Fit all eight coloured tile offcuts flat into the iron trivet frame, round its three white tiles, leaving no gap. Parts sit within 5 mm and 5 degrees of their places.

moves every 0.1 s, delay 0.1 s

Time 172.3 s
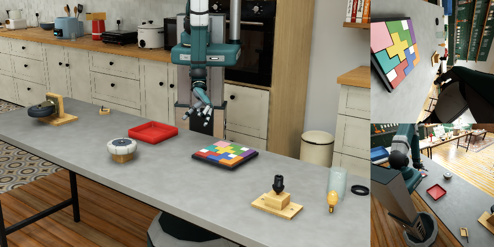C519 R510636664449571451570500428072t515488623i516605624m506544574e514508694

hold
hold
hold
hold
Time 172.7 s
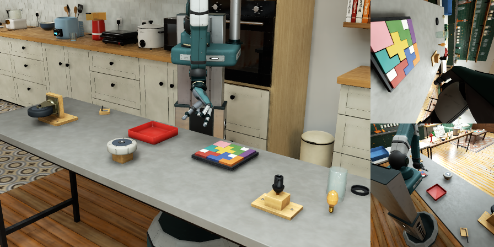C519 R509636664449571451569500428072t515488623i516605624m506544574e514508694

hold
hold
hold
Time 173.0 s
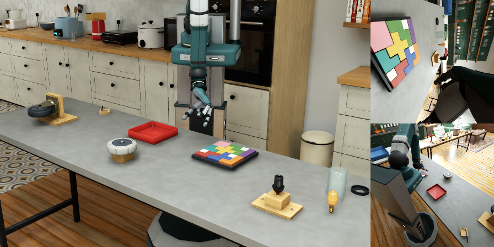C519 R509636664449571451569500428072t515488623i516605624m506544574e514508694

hold
hold
hold
hold
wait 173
done
